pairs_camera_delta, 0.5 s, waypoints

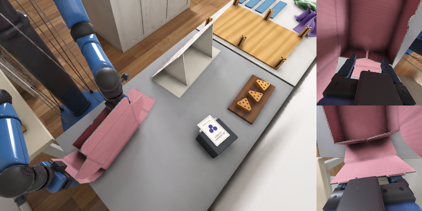R -329 254 634, 12 30 95, 84 48 -26, 80. L -163 19 744, 0 46 89, -83 -49 26, 75. Base. Camera 748, 0 -46 -89

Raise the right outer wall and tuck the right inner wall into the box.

R: position x=+29 y=-46 z=-3 rotation rx=-6.4 ry=-3.8 rz=+2.0 | L: position x=+1 y=+7 z=+13 rotation rx=-0.2 ry=+0.1 rz=-0.2 grip=+1 | base forward=+0 left=+0 turn_left=+0.0
